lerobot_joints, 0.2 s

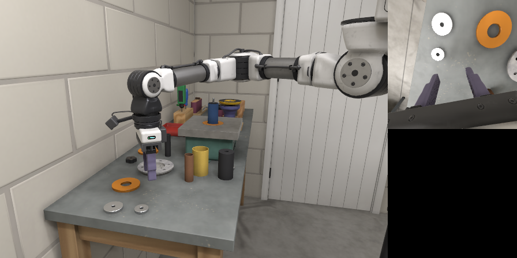R joints 21 91 -95 104 90 -85 28, 668 249 93, -1 -1 -100, 81 -58 0, 52. Torso joints 668. Base. Camera 205 700 377, 56 -78 -26, -81 -58 0
{"j1.pos": 21.5, "j2.pos": 90.8, "j3.pos": -95.4, "j4.pos": 104.0, "j5.pos": 89.8, "j6.pos": -85.2, "j7.pos": 28.0, "grip.pos": 48, "t1.pos": 667.9, "forward.pos": 0.0, "left.pos": 0.0, "turn_left.pos": 0.0}

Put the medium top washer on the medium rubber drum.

{"j1.pos": 16.3, "j2.pos": 89.3, "j3.pos": -97.0, "j4.pos": 100.8, "j5.pos": 88.2, "j6.pos": -83.9, "j7.pos": 32.1, "grip.pos": 48, "t1.pos": 666.9, "forward.pos": 0.0, "left.pos": 0.0, "turn_left.pos": 0.0}
